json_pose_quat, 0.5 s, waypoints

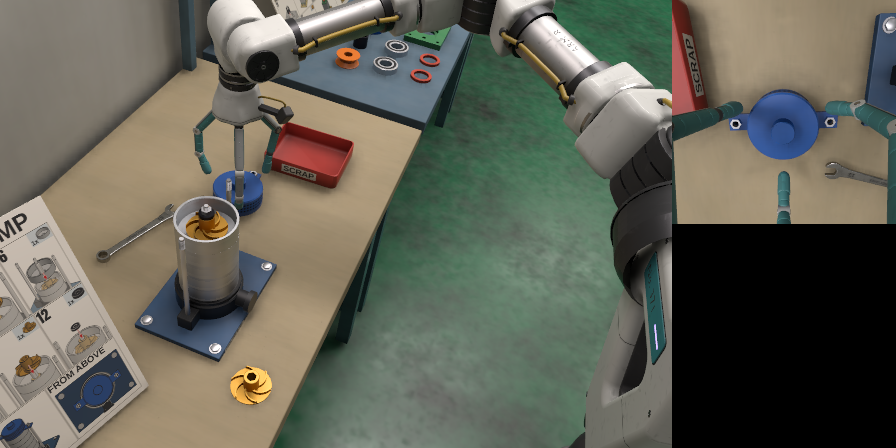R 648 -325 833, 0 0 -100, 57 82 0, 105, tips 0 -59 199, 51 30 199, -51 29 199. Base. Camera 328 430 1573, 12 -69 -71, -95 -29 12
{"arm": {"position": [0.648, -0.325, 0.833], "rotation": [0.000, -0.298, -0.954, 0.000], "gripper": 0.105, "thumb": [0.000, -0.059, 0.199], "index": [0.051, 0.030, 0.199], "middle": [-0.051, 0.029, 0.199]}, "base": [0.000, 0.000, 0.000]}

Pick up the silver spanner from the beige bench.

{"arm": {"position": [0.685, -0.284, 0.863], "rotation": [0.016, -0.609, -0.793, 0.021], "gripper": 0.067, "thumb": [0.000, -0.038, 0.186], "index": [0.033, 0.019, 0.191], "middle": [-0.033, 0.019, 0.189]}}
